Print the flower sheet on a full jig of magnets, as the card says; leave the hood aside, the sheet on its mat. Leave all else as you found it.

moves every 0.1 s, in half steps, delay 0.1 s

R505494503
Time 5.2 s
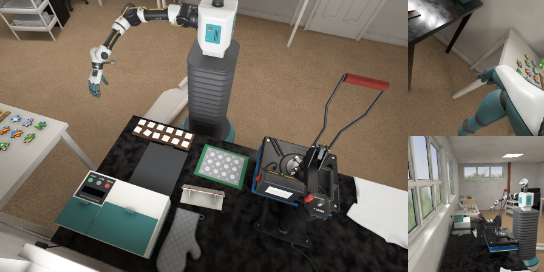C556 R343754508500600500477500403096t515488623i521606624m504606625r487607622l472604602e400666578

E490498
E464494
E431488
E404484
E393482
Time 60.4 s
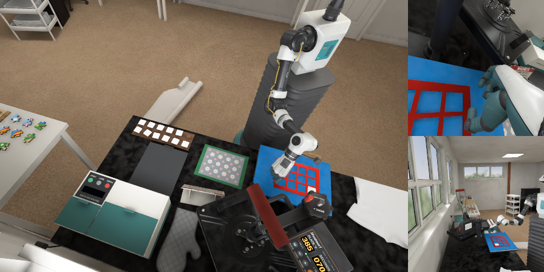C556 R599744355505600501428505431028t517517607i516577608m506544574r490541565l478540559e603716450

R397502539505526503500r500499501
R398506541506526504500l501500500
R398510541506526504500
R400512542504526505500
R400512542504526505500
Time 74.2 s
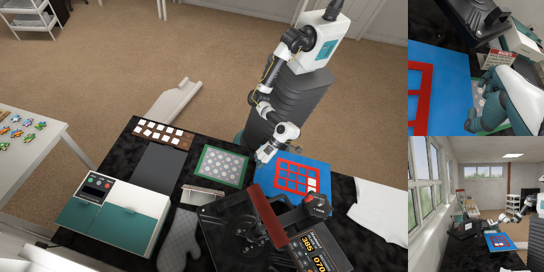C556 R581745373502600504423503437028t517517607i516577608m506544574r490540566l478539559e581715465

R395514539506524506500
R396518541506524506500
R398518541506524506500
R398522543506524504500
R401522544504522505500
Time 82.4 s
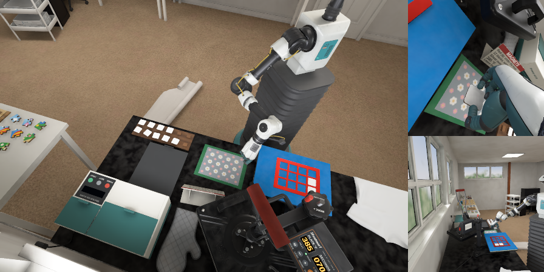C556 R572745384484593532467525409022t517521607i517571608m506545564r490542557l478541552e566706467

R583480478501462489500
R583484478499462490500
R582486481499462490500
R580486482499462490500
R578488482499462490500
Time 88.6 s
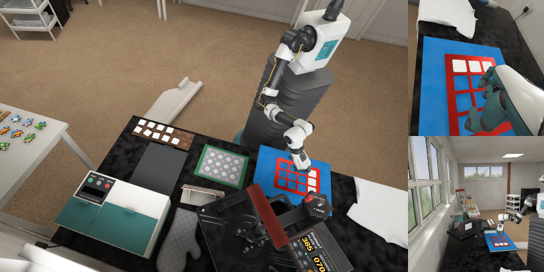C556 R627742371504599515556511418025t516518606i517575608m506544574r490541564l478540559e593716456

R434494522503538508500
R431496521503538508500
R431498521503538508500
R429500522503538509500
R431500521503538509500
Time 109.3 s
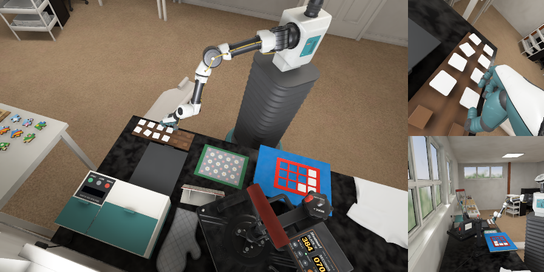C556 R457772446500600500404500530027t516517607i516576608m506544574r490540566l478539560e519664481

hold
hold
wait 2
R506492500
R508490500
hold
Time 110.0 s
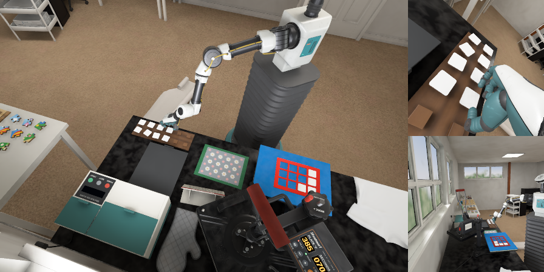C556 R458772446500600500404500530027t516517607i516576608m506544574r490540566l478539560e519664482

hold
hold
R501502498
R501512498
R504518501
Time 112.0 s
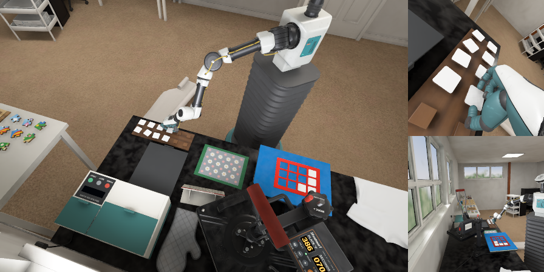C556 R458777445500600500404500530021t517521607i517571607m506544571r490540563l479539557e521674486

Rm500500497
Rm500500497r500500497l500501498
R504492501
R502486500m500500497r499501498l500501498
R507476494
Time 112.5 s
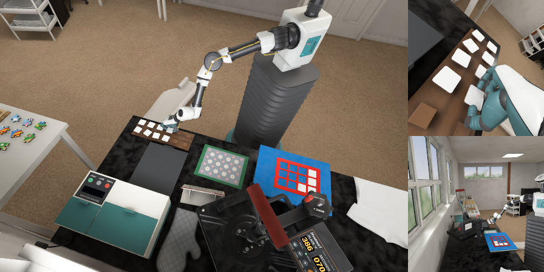C556 R458777445500600500404500530021t517521607i517571608m506544567r490540559l479540553e521673486

R530466472507492504500
R559460448514484507500i500495499m500501499r500501499l500501499
R579460431517478508500
R585462429515476509500
R591466434512476507500
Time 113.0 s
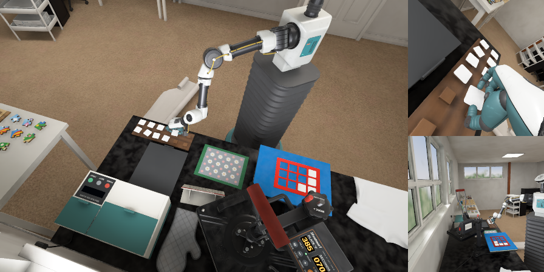C556 R469770434495599508402493518022t517521607i517571608m506545564r490542558l478541552e519663477

R592470440510476506500
R595474443507476504500e508484467
R598474447507476502500e502512500
R599472450504474501500e499530521
R597472453502474500500e499554537
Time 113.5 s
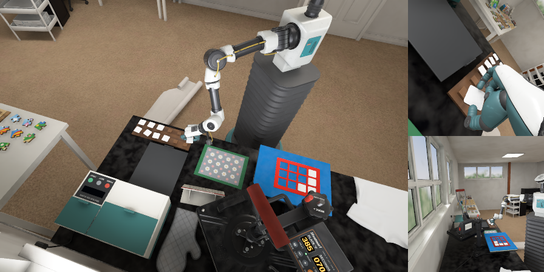C556 R495763417487598514401488493022t517521607i517571608m506545564r490542557l478541552e521659468

R597472453500476500500e505570546
R598472455500476498500e513584542
R598474457499476496500e521586534
R600472456499476496500
R599474459499476496500
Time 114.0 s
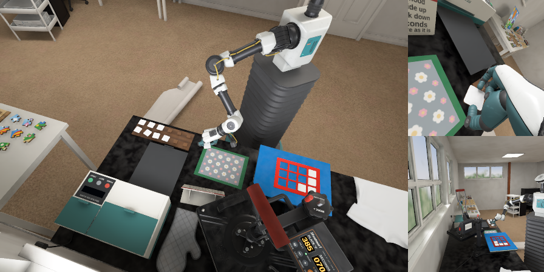C556 R517757406486598511404489474022t517521607i517571608m506545564r490542557l478541552e523674476

R601474458497474495500
R599474459496476493500
R599474459498476492500
R601476458499476494500
R601478460499476494500
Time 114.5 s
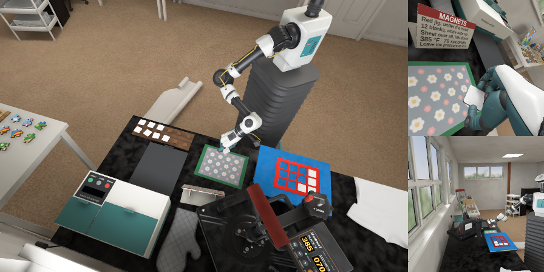C556 R542751395489599507411494454022t517521607i517571608m506545564r490542557l478541552e536697479

R603478460496476493500
R601478460496476493500
R601480460499476494500
R601482460499476494500
R601484460499476494500
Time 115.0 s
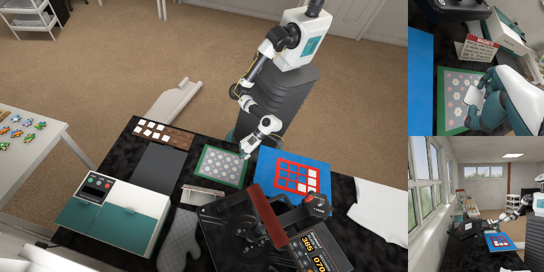C556 R571746384494600503424498435022t517521607i517571608m506545564r490542557l478541552e567718473

R603486460499476494500
R601488458499476496500
R601490460499476496500
R601494460499476496500
R601496460499478496500
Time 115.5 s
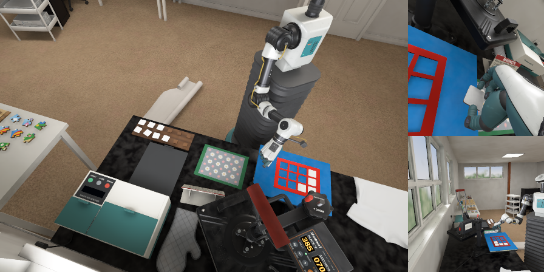C556 R597744373498600502440500420022t517521607i517571608m506545564r490542557l478541552e595722465

R601498460497478497500
R602502462497476497500
R600508464500476498500
R602510464500476498500
R603516466498476499500t499503499r500501500
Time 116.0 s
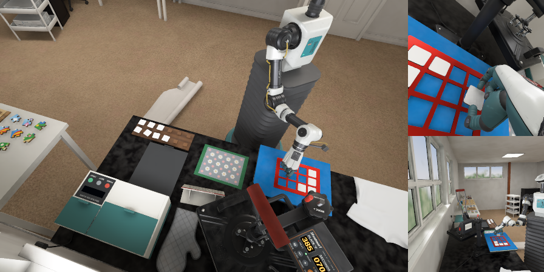C556 R624746362500600501458501409022t517521607i517571608m506545564r490542557l478541552e615718459

R597520467498478499500
R573520478498482499500
R545516489498488499500
R518510498
hold
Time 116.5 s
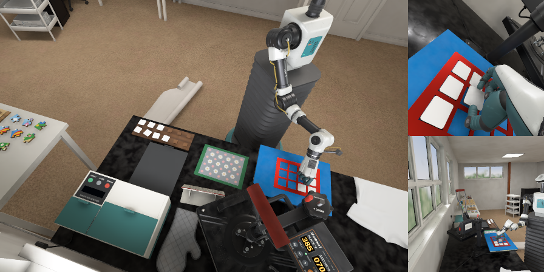C556 R640751356500600500471500404022t517521607i517571608m506545564r490543558l478541552e624714456

hold
hold
hold
R500498502
R499500502
R497500503
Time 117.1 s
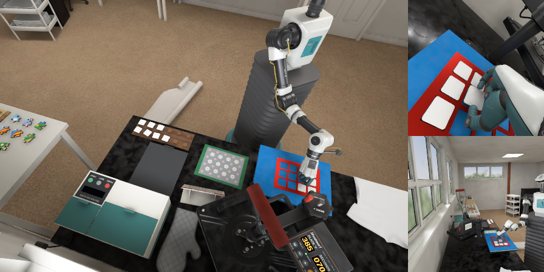C556 R640751356500600500471500404022t517521607i517571608m506545564r490543558l478541552e624714456

hold
hold
hold
R499504504500500492500
R497512505498500484500
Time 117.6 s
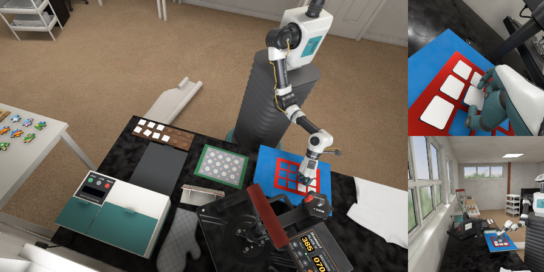C556 R639752356502600500471501404022t517521607i517571608m506545564r490543558l478541552e623715456

R495514503499500486500
R499508502
R502502500
R504500499498500500500
R502498500493500498500
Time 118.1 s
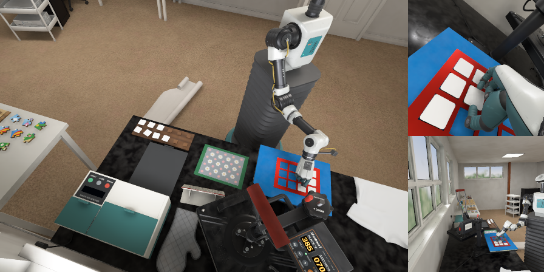C556 R639754356508600499471501404022t517521607i517571608m506545564r490543558l478541552e621716457

R501500504488500493500t500502499i501496499
Rt500501500i500499500
R501498504495500497500t500499500i500501500
Rt499497500i499503500
Rt500497500
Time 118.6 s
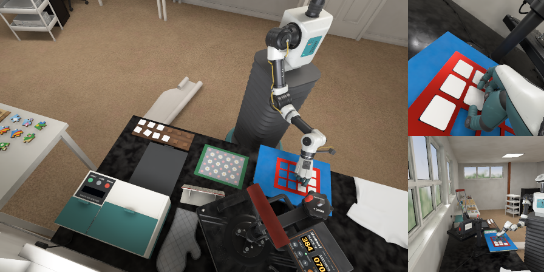C556 R639755356512599493471497404023t516520607i517572608m506545564r490543558l478541552e619717460

hold
Ri500501500
Rt500499500
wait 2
R500488502
R495476503t500499501
R465460507502512500500t500501500m500499503r500500502l500500502
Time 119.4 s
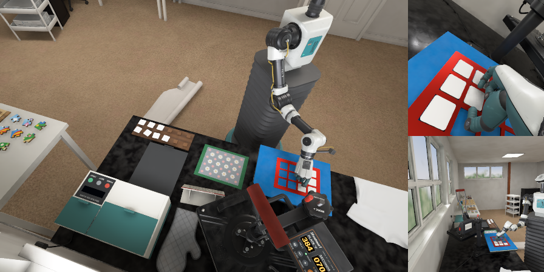C556 R639754356512599493471497404027t516518607i516575608m506545564r490543558l478541552e619717460

R427452514504524499500m500499506r500498503l500500503
R403456518504530499500i500500499m500499507r500499503l500499503
R394466521506532499500m500500506r500497504
R392478523506530500500l501498504
R392484523506530500500m500500502r500499503
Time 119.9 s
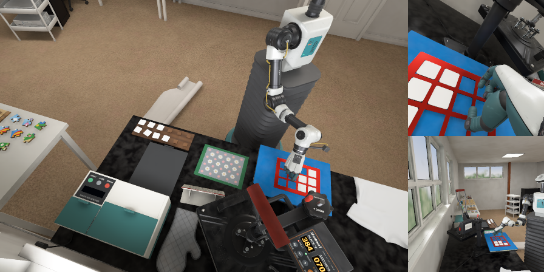C556 R621745359512599494453500412025t516519607i516575608m506543572r490541561l478540555e609719459

R395492526504528501500r500500502
R396496528504528501500m500500501l500500502
R396500530505528503500r500501501
R394502529505528503500r500501501
R396506530505526503500r500501501
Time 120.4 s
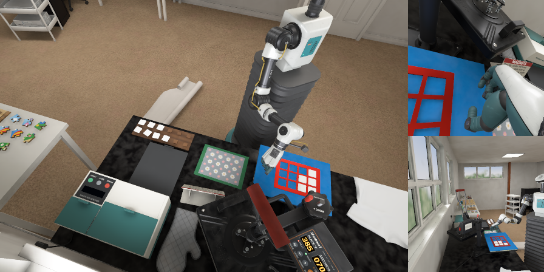C556 R590744366510599496430504429025t516519607i516575607m506543574r490540565l479539559e582719462

R395508533505526503500
R397512534505526503500
R399514534505526505500
R399516534505528505500
R400518536505528503500
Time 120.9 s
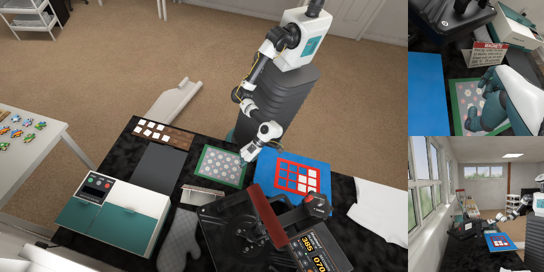C556 R563748375506600498415504447025t516519607i516575607m506543574r490540566l479539560e557711467

R400520537505528503500
R400520537505526503500
R401520539505526503500
R401518541505528503500
R402518543505528503500
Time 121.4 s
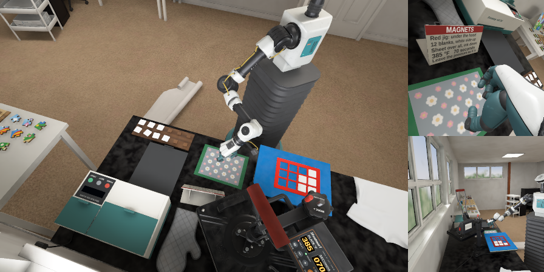C556 R539753383504600501406504467025t516519607i516575607m506543574r490540566l479539560e541699471

R402518545505528503500
R403516547503528503500
R405514549503526503500
R405512551503526503500
R406510553502528501500
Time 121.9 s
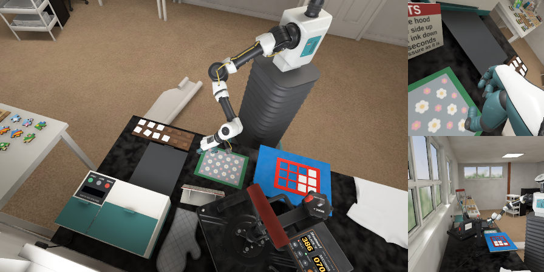C556 R511759397502600503400503494025t516519607i516575607m506543574r490540566l479539560e525677472

R406506554500528502500
R407504558500528502500
R410502562501526504500
R411498566499526504500
R419496564499526502500e502438460
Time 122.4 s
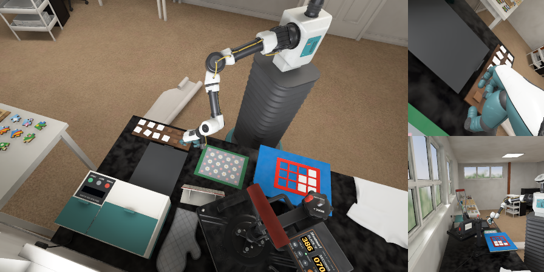C556 R486763411502600503402501519025t516519607i516575607m506543574r490540566l479539560e522660467

R430494559499524502500e503464472
R441492554499520502500
R450490548499516502500
R468486535499510502500e500492494
R486488520e502492491
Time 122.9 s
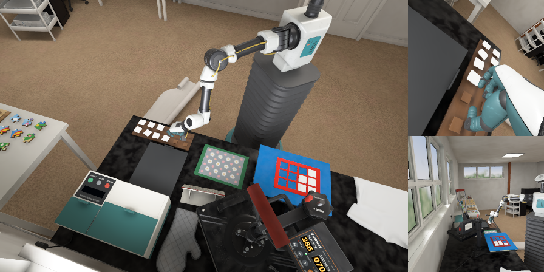C556 R469763424500600500407500536025t516519607i516575607m506543574r490540566l479539560e522654463

hold
R507490502500502500500
hold
hold
R505490505
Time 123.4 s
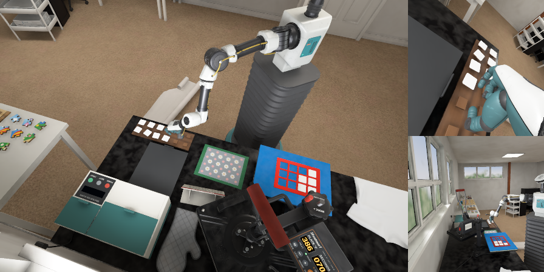C556 R467763425500600500407500538025t516519607i516575607m506543574r490540566l479539560e522654462

hold
B498498500
B494493500
B489487500
B484482500
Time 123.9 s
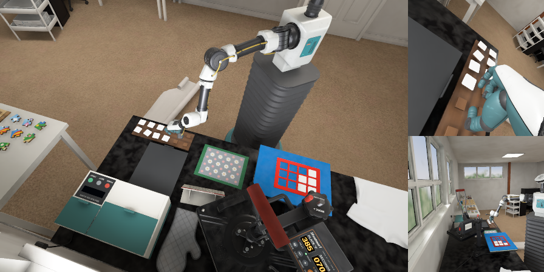C556 R466762425500600500407499538025t516519607i516575607m506543574r490540566l479539560e519654463

B482479500
B483480500
B487484500
B493492500
hold
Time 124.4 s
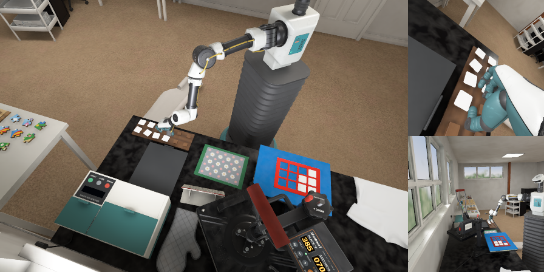C556 R452764430501600500407500538025t516519607i516575607m506543574r490540566l479539560e508654467

hold
hold
hold
hold
hold
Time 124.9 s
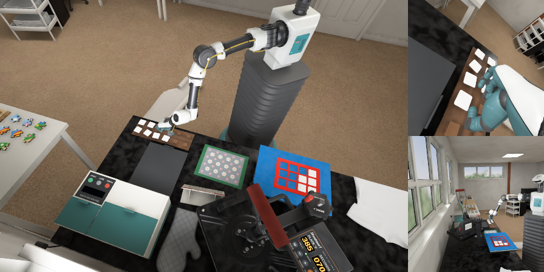C556 R453762429500600500407500538025t516519607i516575607m506543574r490540566l479539560e508654467

hold
hold
hold
hold
R499492502t500498500i500502500e489530540
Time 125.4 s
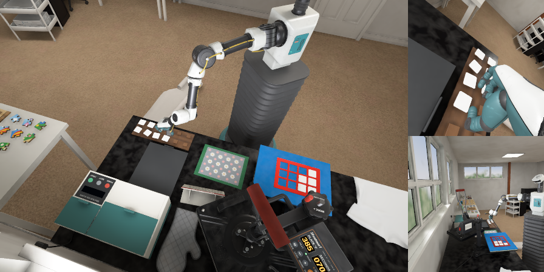C556 R453763429500600500407500538025t516519607i516575607m506543574r490540566l479539560e508654467

R499502504e487568569
R506516507
R510518506
R507516502
R506514500
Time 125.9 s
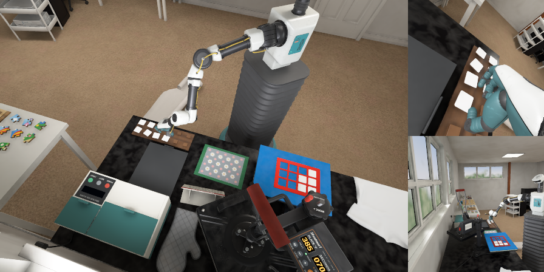C556 R453766430500600500407500538028t516517607i516576607m506543574r490540566l479539560e507666478

R504514501
R502516501
R503516503
R505510503
hold
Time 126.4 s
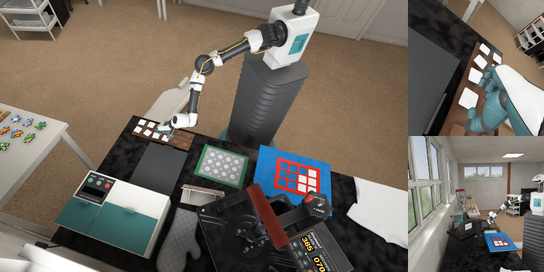C556 R453772430500600501407500538028t516517607i516576607m506543574r490540566l479539560e511679481

hold
hold
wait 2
R504492499
R506490499
hold
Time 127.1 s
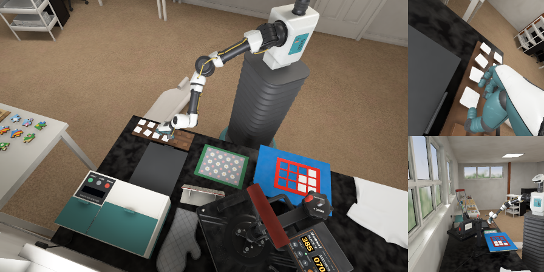C556 R453772429500600500407500538028t516517607i516576607m506543574r490540566l479539560e510679481

hold
R503494503
hold
R502498501
R500508500
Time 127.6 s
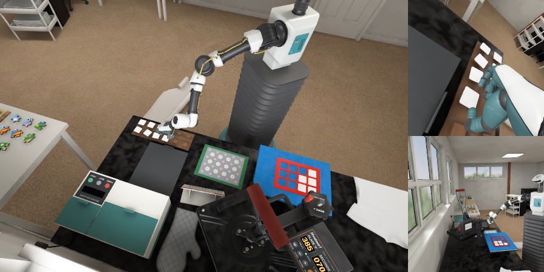C556 R453772430500600500407500538028t516517607i516576607m506543574r490540566l479539560e510679481

R500518502
R502518501
R502514501
R502506501
R505502503
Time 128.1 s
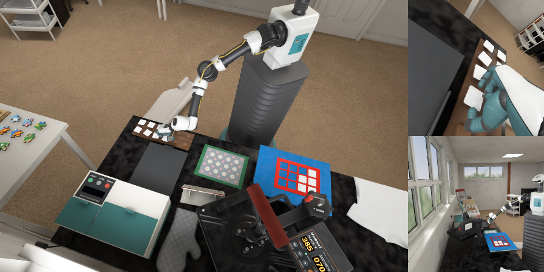C556 R452777430500600500407500538028t516517607i516576607m506543574r490540566l479539560e515687481

hold
R504496501
Rt500502500i500497500
Rt500505500i500495500
hold
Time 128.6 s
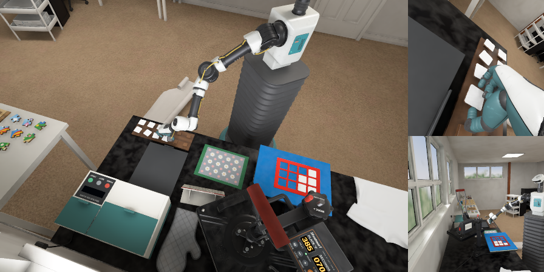C556 R453777430500600500407500538025t516519607i516574607m506543574r490540566l479539560e515688480

Rt501504500i501495500
Rt500498500i500499500
Rt500500499i500498499m500500499r500500499l500500499
Rt500502499i501497499m500500497r500500497l501500497
Ri500497499
Rt500504499i500496499m500500497r500500497l501501497
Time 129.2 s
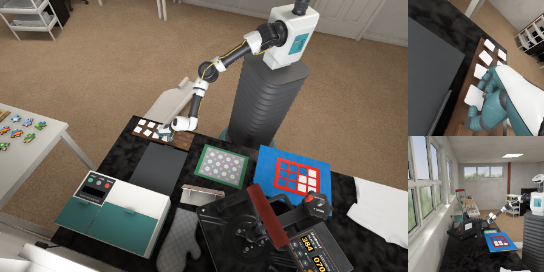C556 R453777430500600500407500538022t517521606i517571607m506544572r490540563l479539557e515688480

Rm500500497r500500497l500500497
Rm500500497l500500498
Rm500500497r500500497l500500498
R502492501
R502484501i501495499m500500497r500501498l500501498
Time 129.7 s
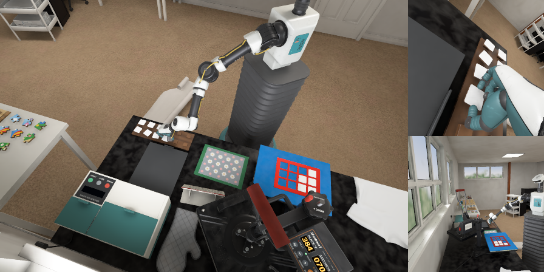C556 R453777430500600500407500538021t517521606i517571607m506544568r490540560l479540554e515688480

R512474491502496501500
R539464466509484502500
R562460445517472504500m500501499r499501499l500501499
R577460435519468503500
R583464436519466503500
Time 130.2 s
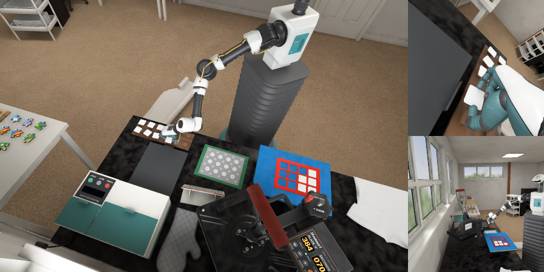C556 R462770420497599510403495522021t517521606i517571608m506544565r490542558l478541552e514684479

R588464439517464502500
R588466441515464502500
R591466444513464503500
R594470447513464501500
R595472451512462499500
